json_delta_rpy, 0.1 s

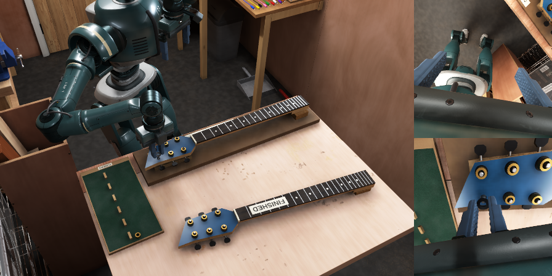R 407 -333 1049, 0 0 -100, 35 94 0, 18. L 284 -52 1245, 0 0 -100, 0 -100 0, 110. Base. Camera 1033 -986 2036, -38 58 -72, 83 56 0

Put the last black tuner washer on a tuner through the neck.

{"right": {"position": {"x": -0.1, "y": 0.1, "z": -2.2}, "grip": 0.09}}
